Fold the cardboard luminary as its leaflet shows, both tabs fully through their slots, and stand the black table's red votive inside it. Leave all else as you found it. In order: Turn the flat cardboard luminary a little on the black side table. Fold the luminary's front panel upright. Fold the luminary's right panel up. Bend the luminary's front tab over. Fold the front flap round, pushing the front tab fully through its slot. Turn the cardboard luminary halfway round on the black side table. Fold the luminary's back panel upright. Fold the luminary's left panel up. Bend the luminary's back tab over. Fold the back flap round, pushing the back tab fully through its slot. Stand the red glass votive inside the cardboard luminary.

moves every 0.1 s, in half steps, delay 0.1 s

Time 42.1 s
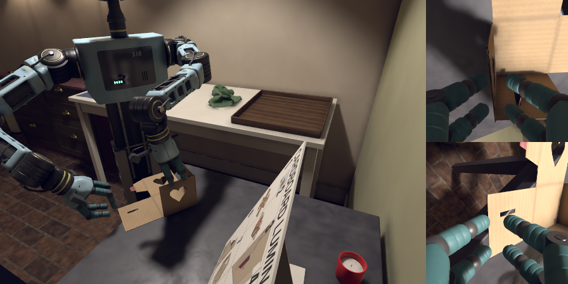C528 R419630395553580530569440539013t519485631i519515631m481514631r481486631e330567423 L469611405520598508460500592016t518516631i519484631m481484631r481516631e485549471

Re504502499 L476476547518586507500e530482511
L475482550520592506500e529486511
L474488554521596504500e524484508
L470490557523596504500
L468494559522598500500
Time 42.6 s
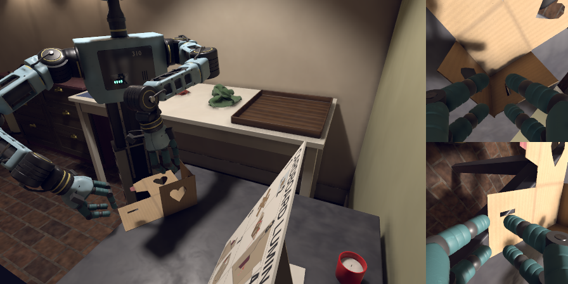C528 R419630395553580530569439539013t519485631i519515631m481514631r481486631e330567423 L464607413521597508516489598016t518516631i519484631m481484631r481516631e492546474

L467496561522598496500
L465500564521598492500
L464502566518598488500e504488501
L462504568518596486500e500484500
R503498504 L462504570518596486500e502484502
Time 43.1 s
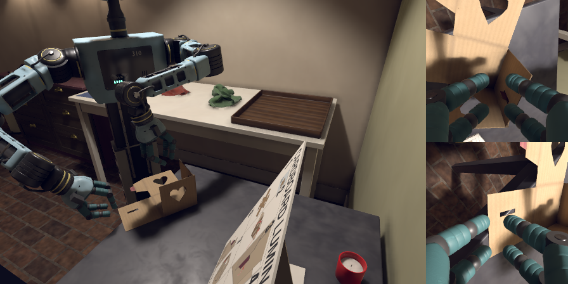C528 R419630395553580530569439539013t519485631i519515631m481514631r481486631e330567423 L457607424530595504571475566016t518516631i519484631m481484631r481516631e495544475

R511498506500498500500 L462506570517596484500e498482500
R526494507502496498500 L464508570517598484500
R543492510502492498500 L466518568515598483500
R559490513503490495500 L468530565513598481500
R576488514503488495500e563512480 L471544562508596480500
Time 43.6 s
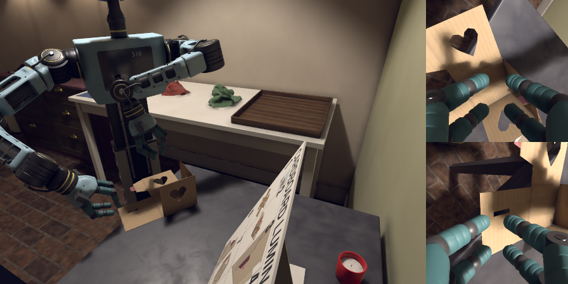C528 R423629396553579532568439541013t519485631i519515631m481514631r481486631e332568422 L450609436539592491592462507016t518516631i519484631m481484631r481516631e495541476

R587488516505486493500e575512478 L473558560505596481500
R591488519505486493500 L474570558500596480500
R592490523505488493500 L474578558498596480500
R586492526503490493500 L477578553499592482500
R577496528 L479572551499586484500
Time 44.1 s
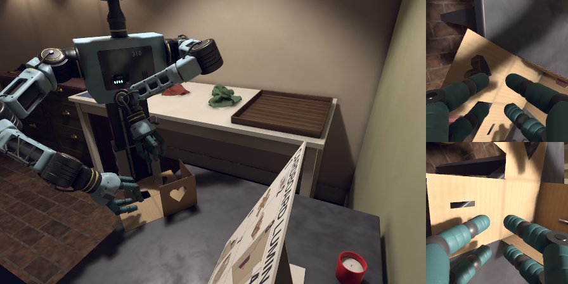C528 R439627399553575539561434544013t519485631i519515631m481514631r481486631e345570418 L445621446538586467572450452016t518516631i519484631m481484631r481516631e493541475

R562498527501496496500 L483560542497572486500
R547502524500498498500 L488546533498556490500
R530502519 L492530522499534494500
hold
hold
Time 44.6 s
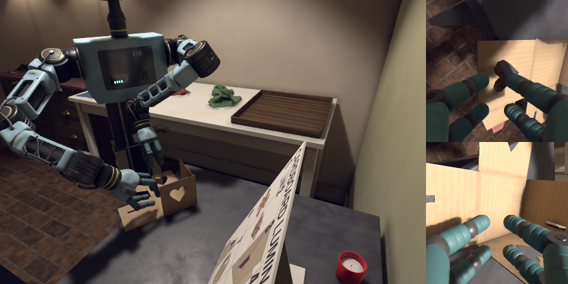C528 R450627403553574541559433545013t519485631i519515631m481514631r481486631e355573418 L442631452528583452543444429016t518516631i519484631m481484631r481516631e490543473

R503498504 L501500504500502500500
hold
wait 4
R499498504
hold
hold
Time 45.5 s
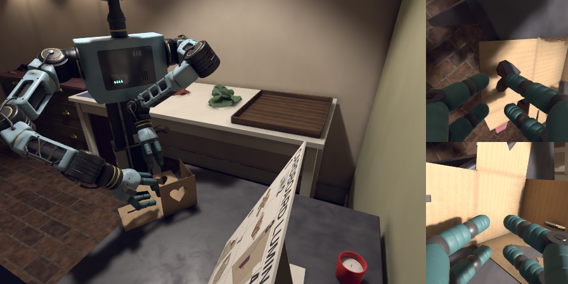C528 R450627403553574541559433545013t519485631i519515631m481514631r481486631e355573418 L442631453528583452541444428016t518516631i519484631m481484631r481516631e490543473

R501498504
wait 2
R507506507 L499506504498500498500
R514514510 L497514505493500497500
R523526514 L497526507491500494500
R527534515 L499532506489500494500
R528540517 L499538506486500492500e472544493
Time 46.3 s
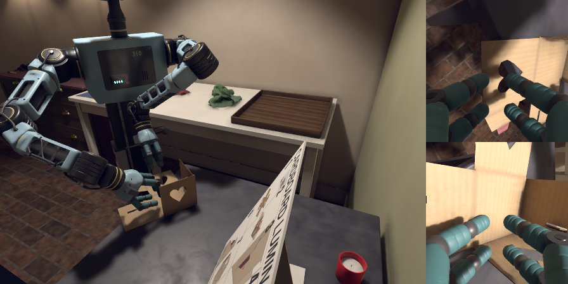C528 R452629404553574541559433545013t519485631i519515631m481514631r481486631e356574418 L442633453529582450541442429016t518516631i519484631m481484631r481516631e488544472

R523542514 L499540504486500492500e481554497
R516536511 L501538504486500492500e492558501
R509530506 L502532500489500494500e497552505
R503522506 L507522493e512538508
R501514504 L511510484e520518508
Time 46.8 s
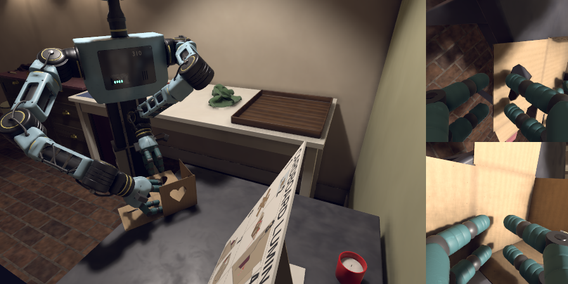C528 R456637406553574541559433545013t519485631i519515631m481514631r481486631e361577419 L442640453533576443538435434016t518516631i519484631m481484631r481516631e484554472

L514490479502500502500e532496510
L515474481509500506500
Rt499499501 L515460483516500509500
Rt499498501r500497501 L513450483518500511500
L514438479518500511500
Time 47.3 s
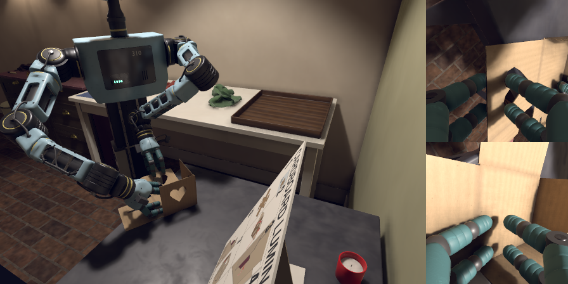C528 R456638406553574541559433546011t519488630i519515631m481514631r481488631e362577420 L444639449532577445539437433016t518516631i519484631m481484631r481516631e490554474

Rt500497501r500496501 L516432475519500513500
Rt500496502 L519430470517502515500
Rr500495501 L522434467518504519500
Rt500495502 L529438458519506525500
L533444449522508528500
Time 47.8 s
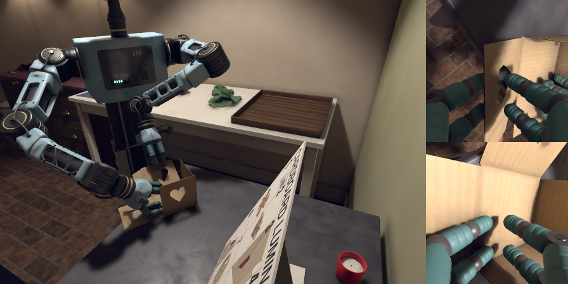C528 R456638406553574541559433546010t518488631i519515631m481514631r481488630e362577420 L447627444524586455543449425016t518516631i519484631m481484631r481516631e500543478

Rr500495502 L538452442525508534500
Rt500494502r500495502 L539460438527506538500
R500504502 L537470440529504537500
Rt500494501r500494502 L534478445529504537500m500501500
L528486456529502535500
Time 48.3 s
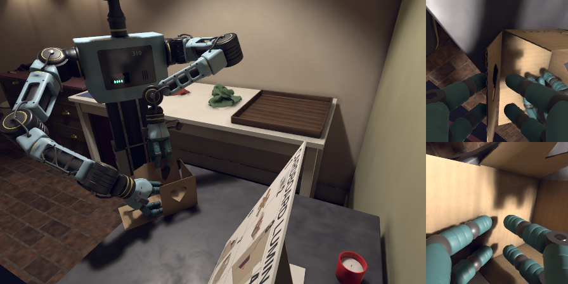C528 R456638406553574541559433546011t518487631i519515631m481514631r481487631e362577420 L453618434504596471548473417016t518516631i519484631m481483631r481516631e512539487

Rt500494501 L522492467527502534500m500501500
L513496481519502525500m500501500
Rt500494502
Rr500494502 Lm500501500
Rt500493502
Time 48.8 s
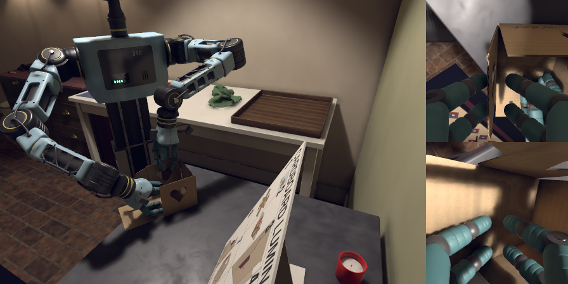C528 R456638406553574541559433546012t518487631i519515631m481514631r481487631e362577420 L456617428484598487550496413016t518516631i519484631m481483631r481516631e515543490

Rr500493502
hold
Lt500496500i500504500m500505500r500495500
hold
Li500504500m500505500
Lt500496500i500504500m500506500r500495500
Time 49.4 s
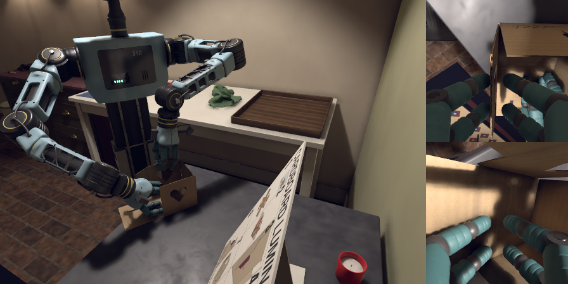C528 R456638406553574541559433546012t518486631i519515631m481514631r481486631e362577420 L456617428483598487550497413010t518513631i519487631m481487631r481512631e515543490

Lt500496500i500504500m500506499r500495500
Lt500496500i500504500m500506499
Rt501493503 Lt500496500i500504500m500506499r500495500
Lt500496500i500504500m500501500r500496500
Rt501492503r500493503 Lt500501500i500504500r500499500
Lt500495497i500509496m500511495r500490495
